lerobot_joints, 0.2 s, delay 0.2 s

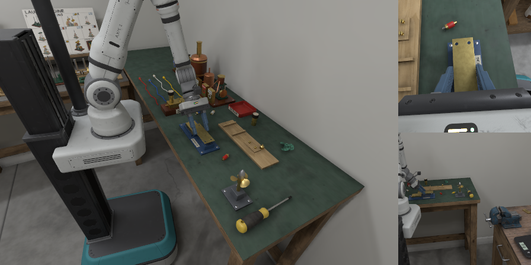R joints -8 21 145 -77 39 -22, 394 -92 931, 13 -59 -79, -98 -20 -1, 43. Torso joints 529. Camera 200 -725 1426, 23 76 -61, 96 -26 3
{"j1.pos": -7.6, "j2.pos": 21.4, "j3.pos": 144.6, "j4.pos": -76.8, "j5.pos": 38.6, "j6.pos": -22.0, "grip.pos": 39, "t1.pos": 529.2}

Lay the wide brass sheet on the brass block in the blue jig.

{"j1.pos": -8.0, "j2.pos": 23.5, "j3.pos": 145.0, "j4.pos": -80.6, "j5.pos": 38.2, "j6.pos": -17.2, "grip.pos": 30, "t1.pos": 529.2}
